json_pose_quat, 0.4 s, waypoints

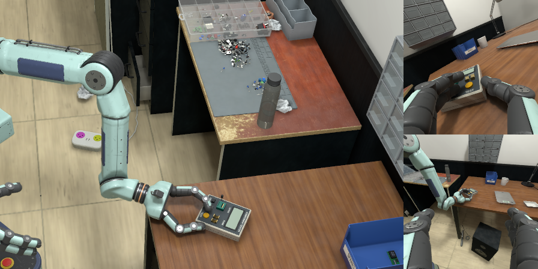R 543 -14 290, 44 79 -42, 87 -49 -2, 152, tips 0 -92 177, 15 90 178, -15 90 178. L 772 438 41, 91 38 -13, 31 -88 -37, 39, tips 0 33 175, 15 -22 177, -15 -35 178. Camera 1372 -558 1593, -37 58 -72, 79 61 8
{"right": {"position": [0.543, -0.014, 0.290], "rotation": [0.279, -0.733, -0.419, -0.459], "gripper": 0.152, "thumb": [0.000, -0.092, 0.177], "index": [0.015, 0.090, 0.178], "middle": [-0.015, 0.090, 0.178]}, "left": {"position": [0.772, 0.438, 0.041], "rotation": [0.249, -0.753, -0.007, -0.609], "gripper": 0.039, "thumb": [0.000, 0.033, 0.175], "index": [0.015, -0.022, 0.177], "middle": [-0.015, -0.035, 0.178]}}

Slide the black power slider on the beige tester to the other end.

{"right": {"rotation": [0.278, -0.733, -0.418, -0.459]}, "left": {"position": [0.772, 0.441, 0.042], "rotation": [0.247, -0.754, -0.010, -0.608], "gripper": 0.053, "thumb": [0.000, 0.042, 0.177], "index": [0.015, -0.037, 0.178], "middle": [-0.015, -0.041, 0.178]}}
